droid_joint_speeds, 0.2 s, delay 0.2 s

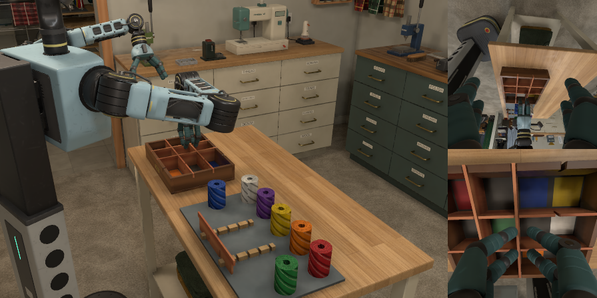R joints 70 35 -81 105 -106 91 3, 435 -93 103, -1 1 -100, -41 -91 0, 11, tips 19 -14 131, 19 14 131, -19 14 131, -19 -14 131. L joints 88 49 -79 71 -65 95 8, 533 236 250, -14 -46 -88, 95 -31 0, 112, tips 19 66 131, 19 -66 131, -19 -66 131, -19 66 131. Torso joints 733. Base. Camera -504 -1116 748, 66 61 -44, 67 -74 0

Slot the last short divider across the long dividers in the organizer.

[-0.14, 0.88, 0.17, 0.21, 0.13, -0.12, 0.23, 0.90, 0.000, 0.000, 0.000, 0.000, 0.000, 0.000, 0.000, 0.000, 0.000, 0.000, 0.000, 0.000, 0.00, 0.00, 0.00, 0.00, 0.00, 0.00, -0.01, 0.00, 0.000, 0.000, 0.000, 0.000, 0.000, 0.000, 0.000, 0.000, 0.000, 0.000, 0.000, 0.000, 0.000, 0.000, 0.000, 0.00]
